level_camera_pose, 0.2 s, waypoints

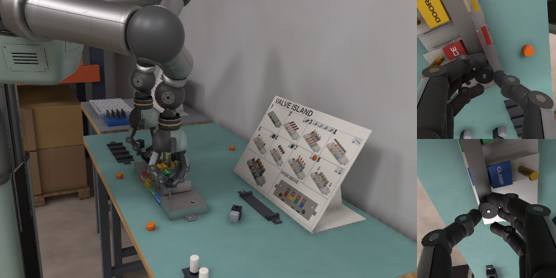R -91 439 945, 0 100 0, 96 0 28, 20, tips 0 -15 144, 23 11 145, 0 23 148, -23 11 145. L -193 440 1157, 0 100 0, -100 0 -1, 23, tips 0 18 144, 23 -10 144, 0 -22 148, -23 -9 144. Base. Camera 534, 1 32 95, 100 -4 0
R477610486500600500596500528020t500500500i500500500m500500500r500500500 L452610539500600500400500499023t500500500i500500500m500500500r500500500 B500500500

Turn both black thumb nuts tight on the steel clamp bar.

R477610487500600501596500529021i500498499r500499500 L452610540500600500400500498024i500499500r500499500
